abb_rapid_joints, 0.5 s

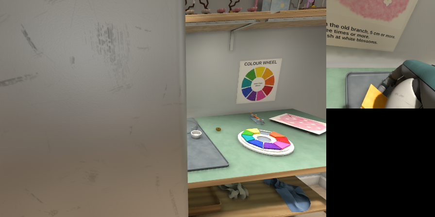R joints 15 65 97 -24 32, 656 -126 22, 23 27 -93, 77 -64 1, 27, tips 15 16 124, 15 74 125, 7 44 73. Torso joints 744. Base. Camera -211 -99 406, 95 -8 -31, -10 -99 -6
MoveAbsJ [14.8,64.9,97.3,-24.3,32.1], vmax, fine, tool0;
g_MoveTo 27.3;
Set_thumb [15.2,16.4,124.3];
Set_index [15.4,74.0,125.4];
Set_middle [6.5,43.5,73.4];
Set_torso [743.6];
Set_base [0.0,0.0,0.0];

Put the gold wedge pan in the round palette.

MoveAbsJ [12.7,64.0,92.8,-14.5,-8.7], vmax, fine, tool0;
g_MoveTo 12.1;
Set_thumb [15.2,22.4,123.3];
Set_index [15.4,68.0,124.4];
Set_middle [6.5,43.5,68.8];
